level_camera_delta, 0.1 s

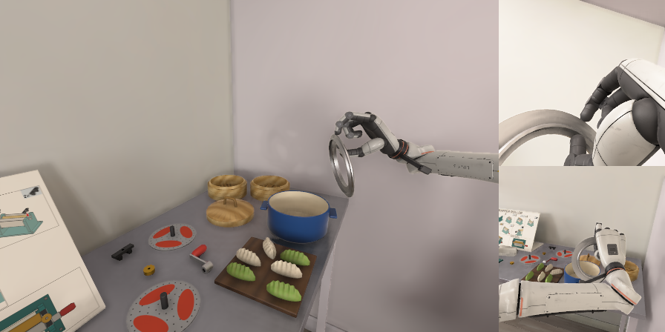R 267 128 714, -97 24 8, -24 -97 2, 13, tips 25 42 155, 25 88 157, 9 63 95, -14 59 85, -30 57 77. Base. Camera 428, 0 29 96, 100 0 0

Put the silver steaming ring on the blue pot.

R496505477500491500487t500506498i501497499m500500499r500500500l501500500
